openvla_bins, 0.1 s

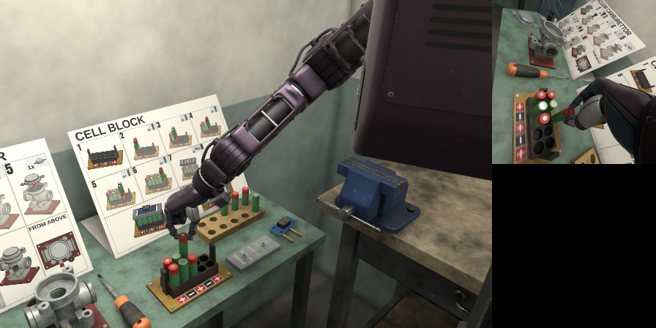R -129 144 809, -2 88 47, -100 -5 4, 6, tips 13 25 105, 13 52 106, 5 37 56, -8 35 49, -18 35 45. Camera 1415, 2 -88 -47

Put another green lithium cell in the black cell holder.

129 130 127 128 128 128 0 128 128 128 128 128 128 128 128 128 128 128 128 128 128 128
